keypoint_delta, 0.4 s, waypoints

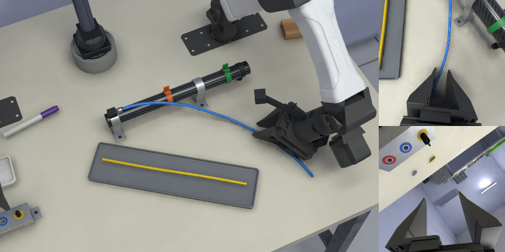R -371 978 403, 59 39 -70, 80 -42 43, 75. L 126 1086 641, -53 82 19, 35 2 94, 27. Camera 1101, -2 86 51, 100 2 0

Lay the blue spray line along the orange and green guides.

R500500500 L498500497490500473507500517
